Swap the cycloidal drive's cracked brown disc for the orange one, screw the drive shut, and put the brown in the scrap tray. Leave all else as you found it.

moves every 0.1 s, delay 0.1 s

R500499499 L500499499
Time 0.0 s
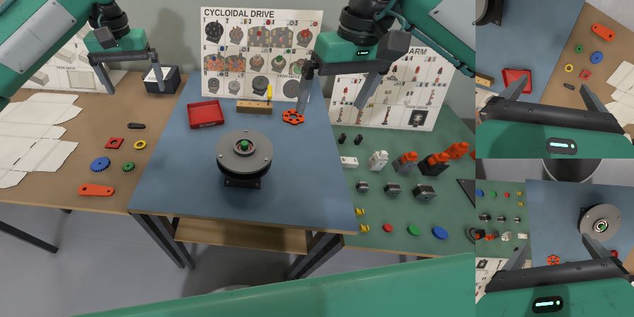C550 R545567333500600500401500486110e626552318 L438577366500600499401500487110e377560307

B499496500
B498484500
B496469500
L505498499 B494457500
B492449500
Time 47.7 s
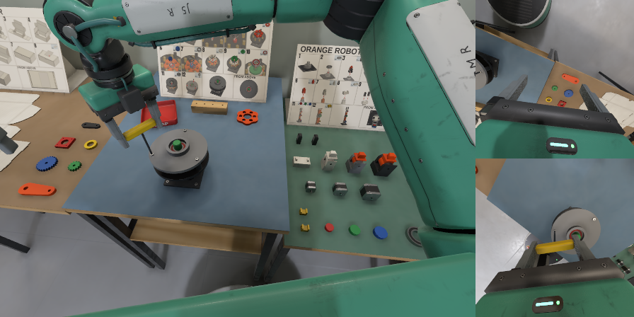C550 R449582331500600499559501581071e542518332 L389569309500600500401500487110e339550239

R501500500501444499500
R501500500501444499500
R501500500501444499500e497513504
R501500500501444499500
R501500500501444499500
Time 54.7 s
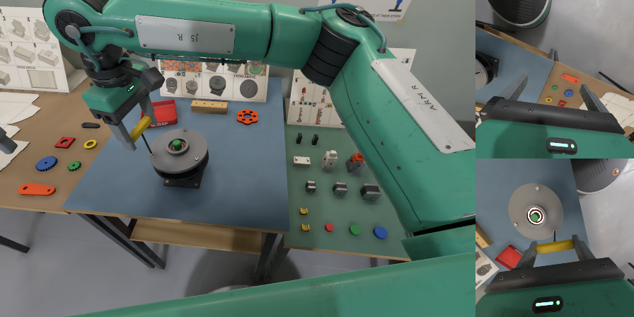C550 R449581331500600500472500404071e541539339 L389569309500600500401500487110e339550239

R501493499500519500500
R503492499500534501500e502489498
R505490499500547501500e504484497
R508490498500554501500
R510492498500556501500
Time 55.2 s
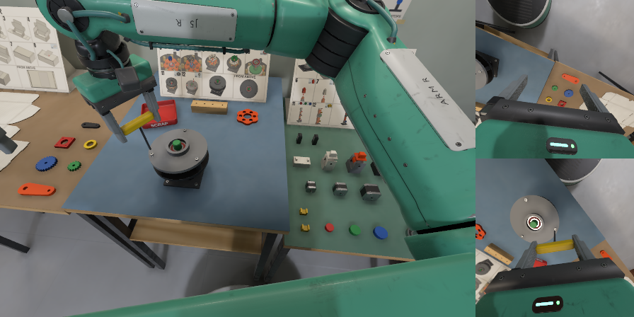C550 R450577331500600500429500430071e542534337 L389569309500600500401500487110e339550239

R512493498500558501500
R513495498500558501500
R514496498500557500500e511485497
R513497498499557501500e511483496
R513498498500558501500
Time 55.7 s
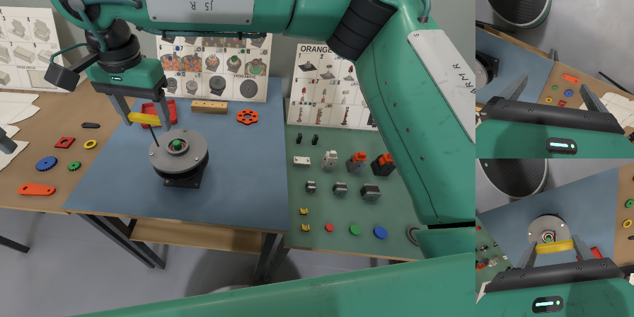C550 R457574330500600500409500541071e549524336 L389569309500600500401500487110e339550239

R514498498500558501500
R513498498500557501500
R513498498500558501500
R513498498500558501500e510481491
R514499498500558501500e510479490
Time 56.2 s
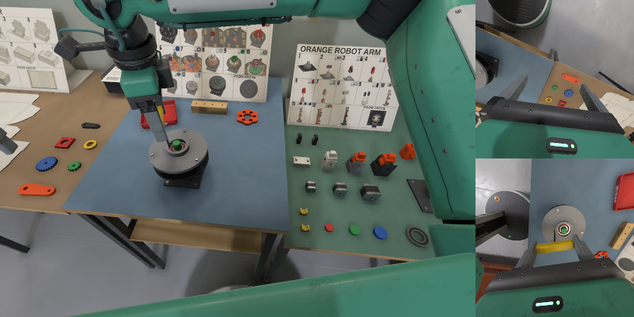C550 R463574330500600500496500600071e556514332 L389569309500600500401500487110e338550239

R514499498500557500500e510480490
R514500498500557501500e509480489
R513501498500558501500
R513500498500558501500
R513501498500558501500
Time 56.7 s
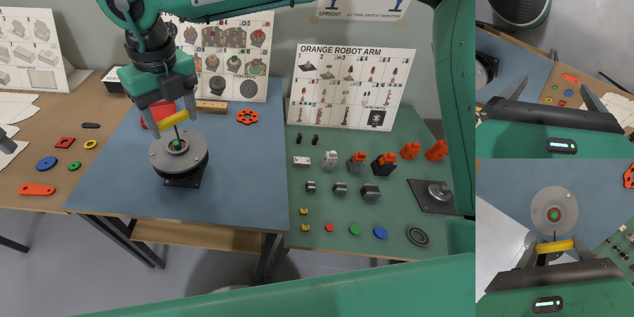C550 R470574329500600500588500548071e562503326 L389569309500600500401500487110e338550239

R513502498500558501500e504478484
R512504498500557500500e501477482
R511505499500555500500e498479483
R508506499500550501500
R505506499500541501500
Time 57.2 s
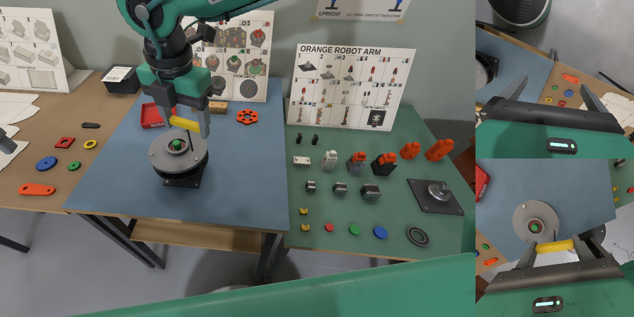C550 R475577328500600500589500454071e563493318 L389569309500600500401500487110e338550239

R503505499500528500500
R501503499500517500500
R501501500500508500500
hold
R501499499500501501500
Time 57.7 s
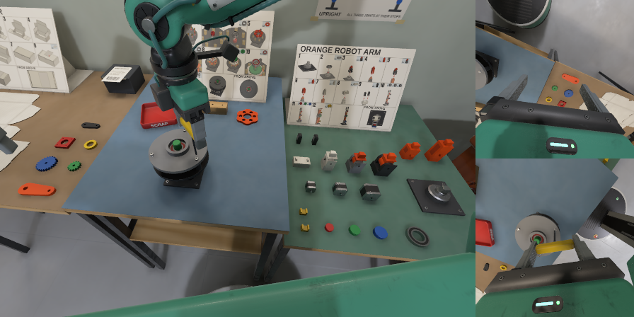C550 R476579328500600500557500418071e561488314 L389569309500600500401500487110e339550239

hold
hold
hold
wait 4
R502502498
R501504497501499499500
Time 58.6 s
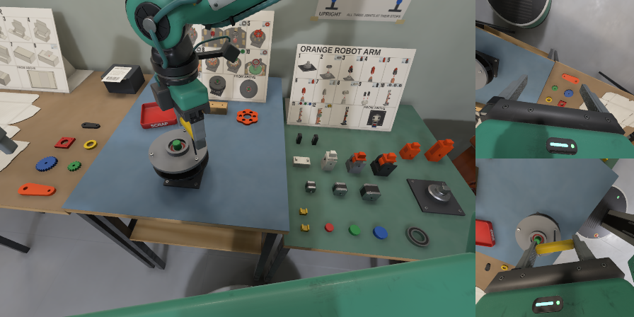C550 R476580328500600500556500417071e561488314 L389569309500600500401500487110e338550239

R501504498
R501504499
R501505499
R501505499500499501500
R501503499500494500500
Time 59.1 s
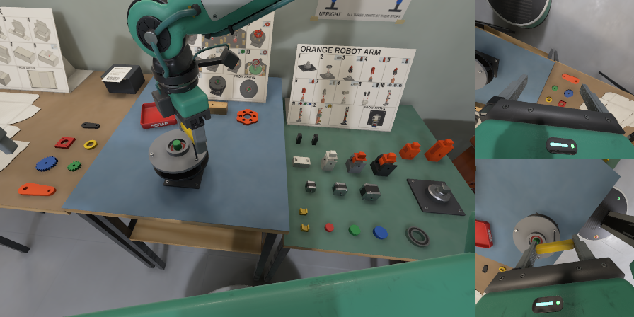C550 R476582328500600500558500418071e560489314 L389569309500600500401500487110e338550239

R501503499500486500500
R501503500500468500500
R501503500499451499500
R502502501500444499500
R501502501500442499500
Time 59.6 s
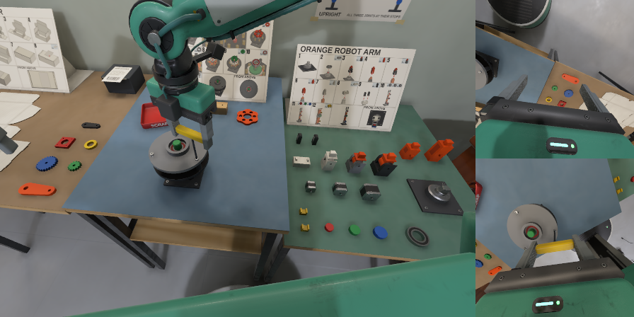C550 R476583328500600500593500462071e563495320 L389569309500600500401500487110e338550239

R501502501500441499500e506524517
R501501501500442499500
R501500501501442500500
R501501501501442500500
R501501501500442500500e503521512
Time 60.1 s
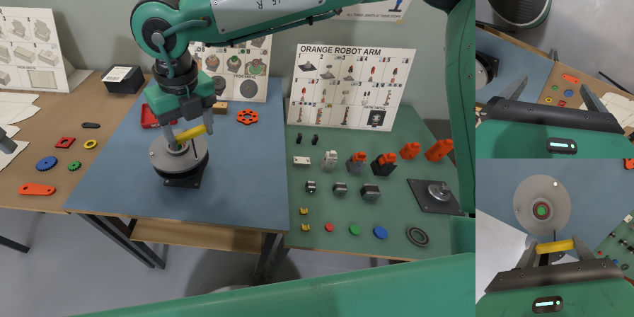C550 R476583328500600500575500566071e567508329 L389569309500600500401500487110e338550239

R501501501500441500500
R501501500501441500500
R501501500501442500500
R501501500501442500500e500519508
R501501500500442500500
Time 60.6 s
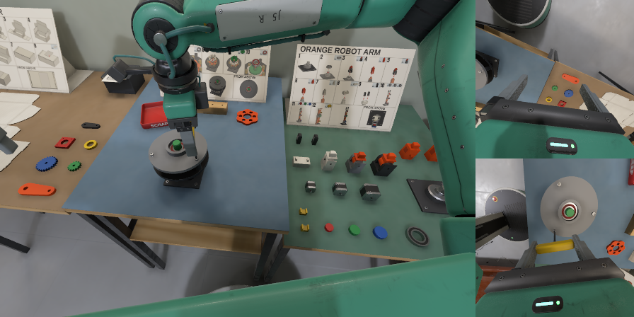C550 R476583328500600499473501596071e568519335 L389569309500600500401500487110e338550239

R501501499500442500500
R501501499500441500500e499516506
R501501499500441500500
R501501499500442500500
R501501499500442500500
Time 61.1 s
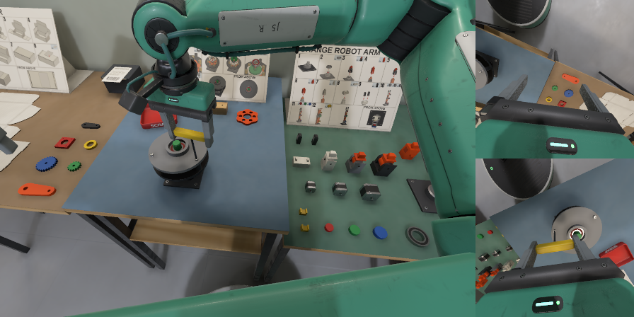C550 R476583328500600500402500518071e568528338 L389569309500600500401500487110e338550239

R501501499500441500500e498514504
R501501499500441500500
R501501499500442500500
R501501499500442500500
R501501499500446500500
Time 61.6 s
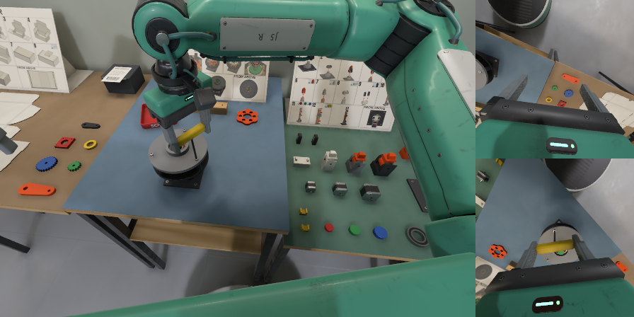C550 R476583328500600500440500420071e567536340 L389569309500600500401500487110e338550239

R501501499500466500500
R501501499500488500500
hold
hold
R501497499500504500500
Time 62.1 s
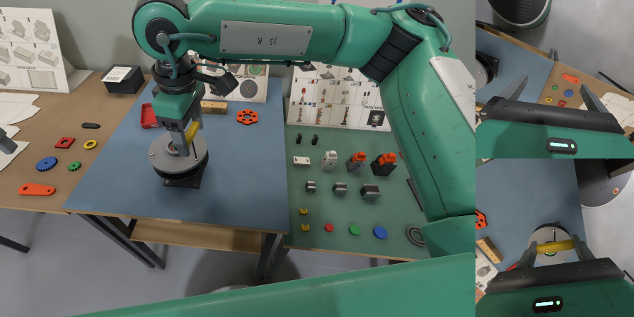C550 R476583328501600500477500403071e567540341 L389569309500600500401500487110e338550239

R501494499500511500500e500491498
R501493499500530501500
R501496499500549501500
R502499499500557501500
R501499500500558501500e501486496
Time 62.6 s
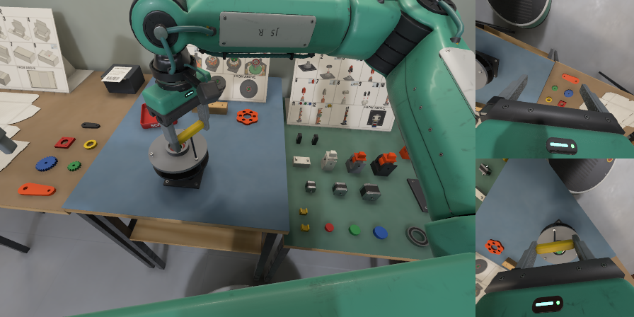C550 R476581328500600500429500429071e567535340 L389569309500600500401500487110e338550239

R501499499500558501500
R501498499500558501500
R501499500500559501500e500485495
R501499500500559501500
R501499499500558501500
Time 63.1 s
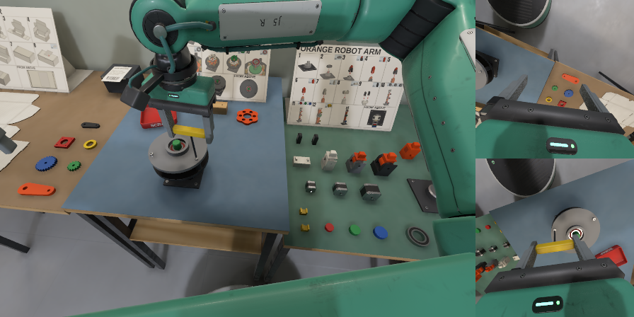C550 R476581328500600500405500533071e568527337 L389569309500600500401500487110e338550239

R501499500500558501500e499483494
R501498500500558501500
R501498500500559501500
R501499499500558501500e498483492
R502499500500558501500
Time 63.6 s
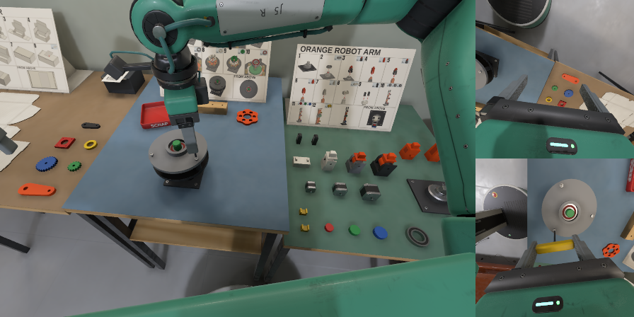C550 R476581329500600500488500599071e568518334 L389569309500600500401500487110e338550239

R502499500500558501500e497480490
R502499500500559501500
R501499499500558501500
R501499498500558501500e493479486
R502498498500559500500
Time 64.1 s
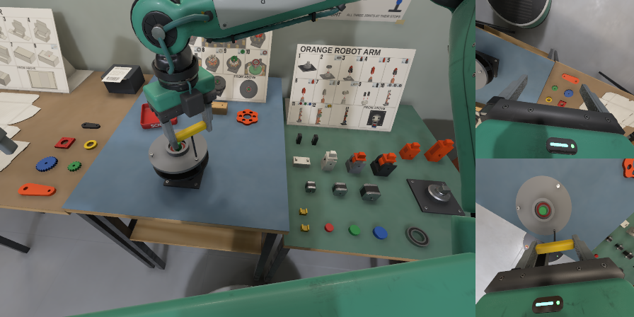C550 R476581329499600500584501554071e567507328 L389569309500600500401500487110e338550239

R502498498500558500500
R502498499500558501500
R502499498500558501500e489475481
R501499498500558501500
R501500498501555501500
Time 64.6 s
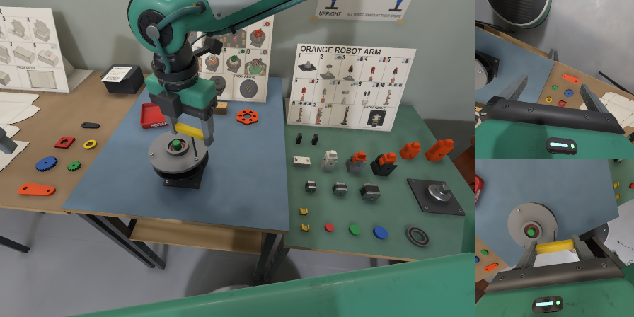C550 R476581328500600500586500448071e563494318 L389569309500600500401500487110e338550239

R501503499500534501500
R501505499500511500500
R502504500500496500500
R502501500500486500500
R502500500500468499500
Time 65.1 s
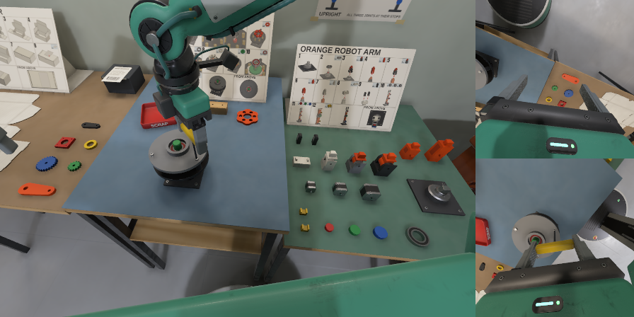C550 R476583328500600500562500422071e560488314 L389569309500600500401500487110e339550239

R502500500501450499500
R502500501501442499500
R501500501500441499500
R501500501500442499500
R501500501501442499500e505522515
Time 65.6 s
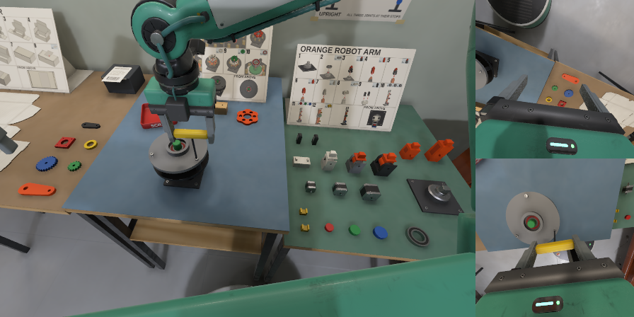C550 R476583328500600499599500517071e566502325 L389569309500600500401500487110e338550239

R501500501501441499500
R501500501501441499500
R501500501500442500500
R501500501500442500500e502520511
R501500500501441500500
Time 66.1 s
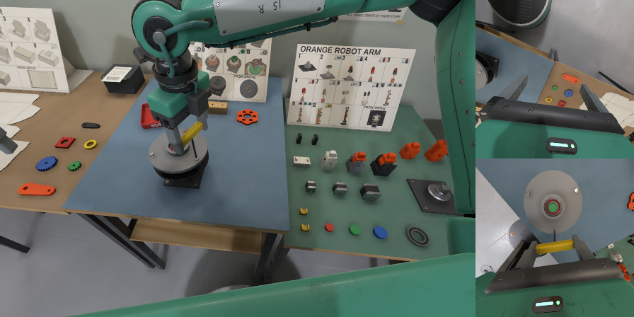C550 R476583328500600499539501592071e567512331 L389569309500600500401500487110e338550239

R501500500501441500500
R501500500501441500500
R501500500501442500500e500518507
R501500500501441500500
R501500499501441500500
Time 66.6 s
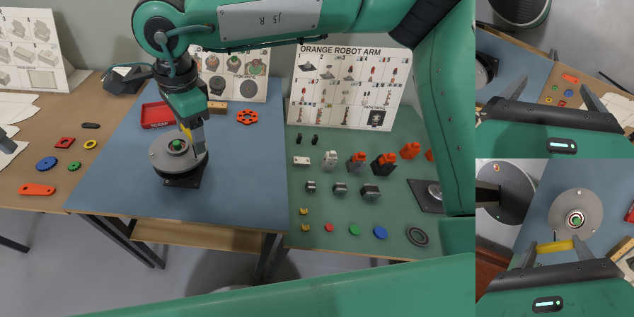C550 R476582328500600499434500575071e568522336 L389569309500600500401500487110e338550239

R501500500500442500500e499516506
R501501500500441499500
R501501499501441500500
R502501499501441500500
R502501500500441500500e499515504
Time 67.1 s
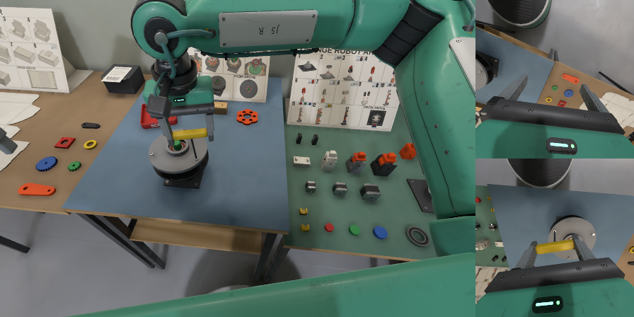C550 R476583328500600500403500475071e568530339 L389569309500600500401500487110e338550239

R501501500500441499500
R501501500500442499500
R501501500500445500500
R501501499500466500500
R501501499500488500500
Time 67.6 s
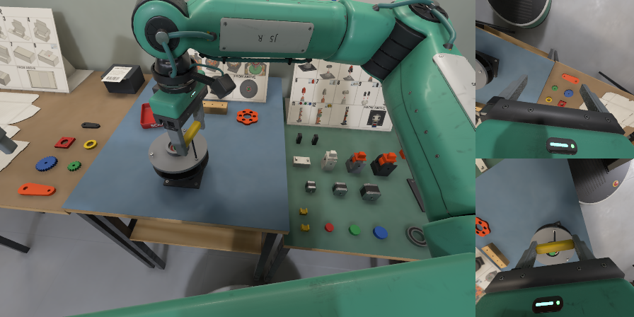C550 R476582328501600500473500404071e567538340 L389569309500600500401500487110e338550239

hold
hold
R502497499500503501500
R502493499500511501500
R501493499500530500500e500487497
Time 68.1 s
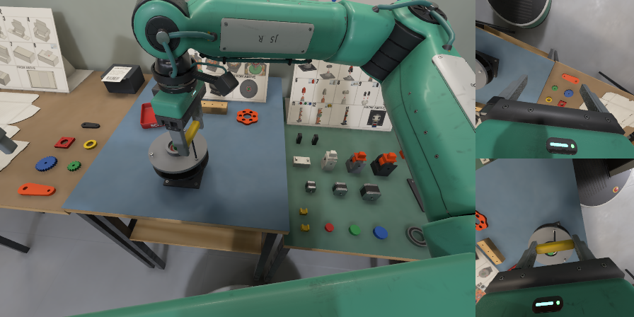C550 R477581328500600500470500405071e567538340 L389569309500600500401500487110e338550238

R501496499500549500500
R501499499500557501500
R501499500500558501500
R501499500500558501500e501485496
R500499499500558501500
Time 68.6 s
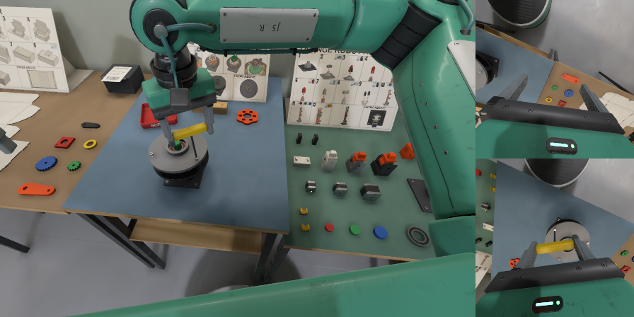C550 R476581328500600499403500477071e568530338 L389569309500600500401500487110e338550238

R500499499500558501500
R501499499500558501500e500484494
R501499500500559501500
R501499500500559501500
R501499500500559501500e499481492
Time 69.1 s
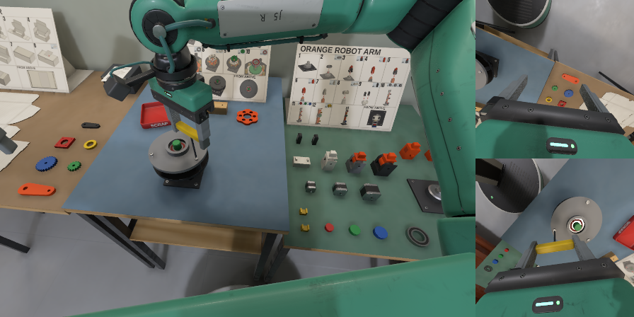C550 R476581328500600499429500570071e568523336 L389569309500600500401500487110e338550239

R502499500500558500500
R502498500500558500500
R501498500500558501500
R502499500501558501500e497480490
R502499500501558501500
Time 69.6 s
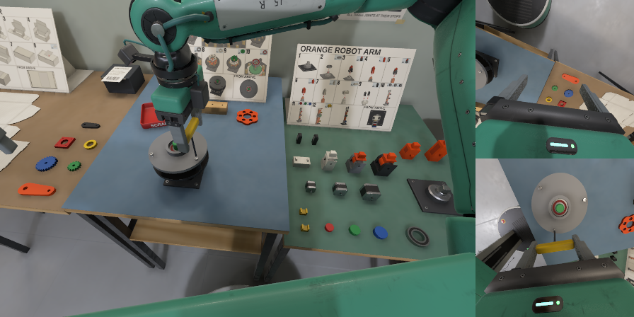C550 R476581329500600499532501595071e568513331 L389569309500600500401500487110e338550239

R502498499500559501500
R502499498500559501500e494478486
R501499498500558501500
R501498498500558501500
R502499499500558501500e490477482
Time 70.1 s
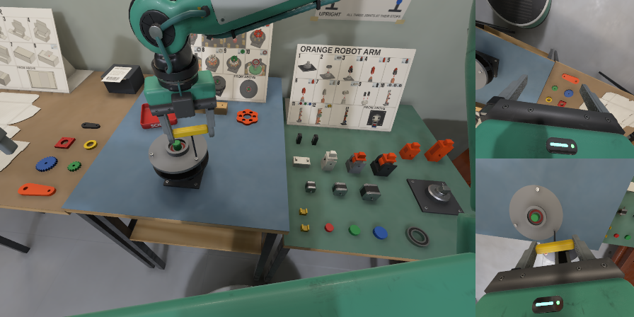C550 R476581328500600500600500501071e565498322 L389569309500600500401500487110e338550239

R502499498500558501500
R501499498500558501500
R501500498500554501500
R501503499500533500500
R501505499
